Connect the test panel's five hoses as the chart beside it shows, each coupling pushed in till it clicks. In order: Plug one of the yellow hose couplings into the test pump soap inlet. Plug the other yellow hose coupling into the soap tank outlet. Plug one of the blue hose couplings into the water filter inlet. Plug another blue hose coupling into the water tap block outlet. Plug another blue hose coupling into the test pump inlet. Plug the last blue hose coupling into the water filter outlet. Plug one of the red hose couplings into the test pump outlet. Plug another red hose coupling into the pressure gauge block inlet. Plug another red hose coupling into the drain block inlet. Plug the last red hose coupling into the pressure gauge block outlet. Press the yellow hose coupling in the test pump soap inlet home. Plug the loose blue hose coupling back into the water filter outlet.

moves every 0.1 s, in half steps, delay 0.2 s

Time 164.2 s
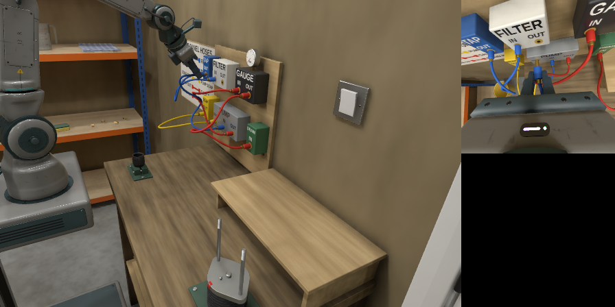C525 R475555522545579541547518414015e382482444

R522532514
R521528511
R514516508
hold
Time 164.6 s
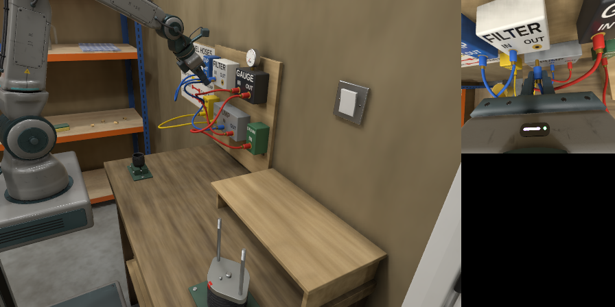C525 R481562525545579541547517414015e388484450

hold
hold
R500502500
hold
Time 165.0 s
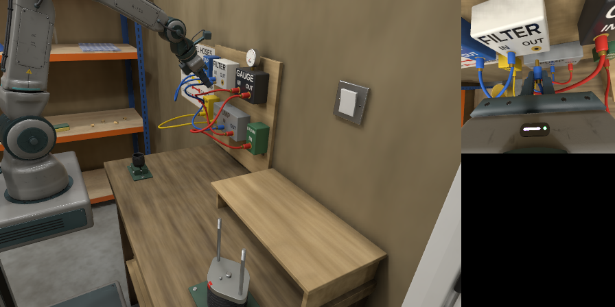C525 R482563526546579541547518414015e390485451

hold
R514502508
R526502515501502498500
R528502516
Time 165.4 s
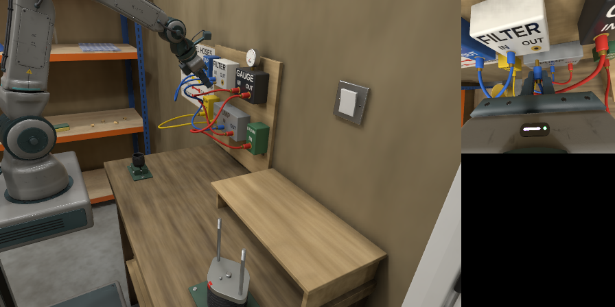C525 R482563526546579541547518414015e390485451

R522500514
R521500511
R521500511
hold
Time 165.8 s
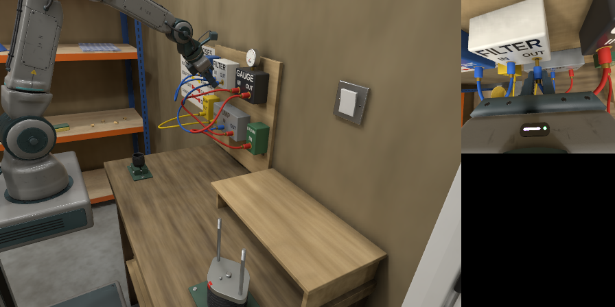C525 R487563529546579541547517413015e394486455

R508502506
hold
hold
R512502507
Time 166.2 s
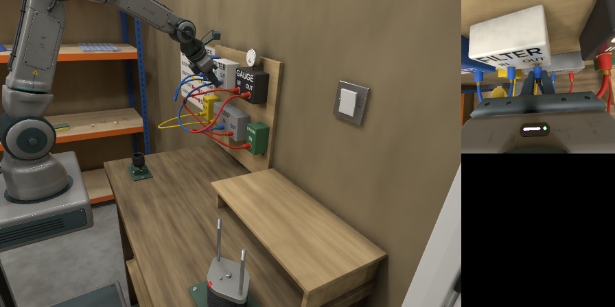C525 R489563530546579541547517413015e396487456

R521502513
R524502515
R526502515
R519502512
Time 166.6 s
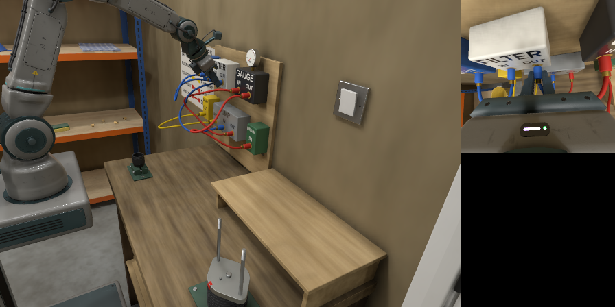C525 R490563531546579540547517413015e397488457

R517502511
R507502505
R494502500
R493502497
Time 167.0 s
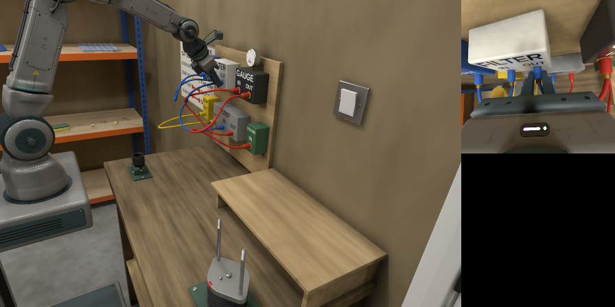C525 R491563531546580540546517413015e398488458

hold
hold
R494500498499500502518
hold
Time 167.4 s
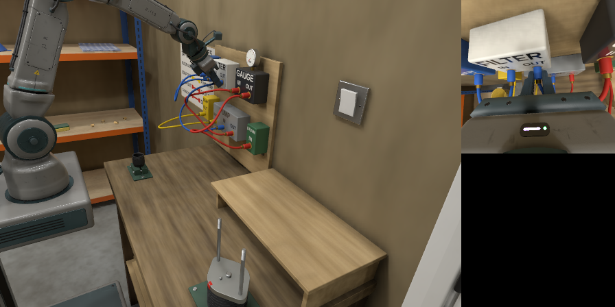C525 R491563531547578541547517413015e397487457

hold
hold
R492488492
R478464480
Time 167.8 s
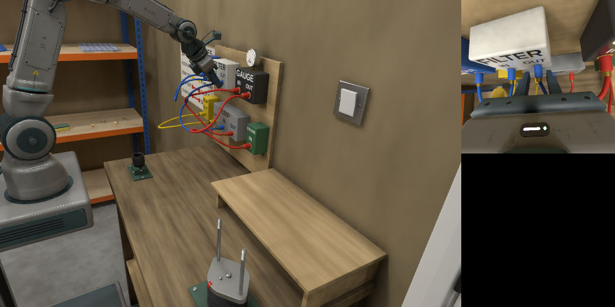C525 R490563531546579541547517413033e397487456

R465442464500500500511
R459432453
R458430445500500500517
R458430441
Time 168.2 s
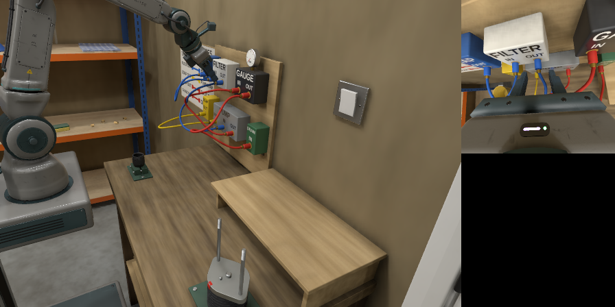C525 R484554525546579541547518413044e391485451

R460436444499500502509
R469450455
R481470473
R493488491
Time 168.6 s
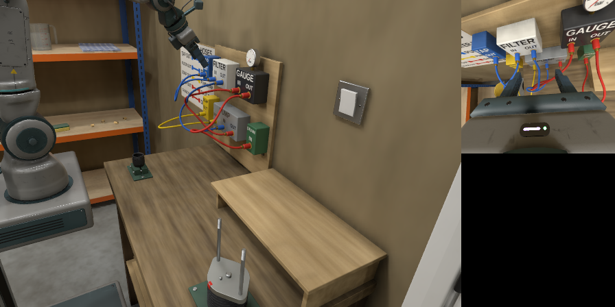C525 R475540513546579541547518413070e379482439

R498498499
hold
R500500500
hold
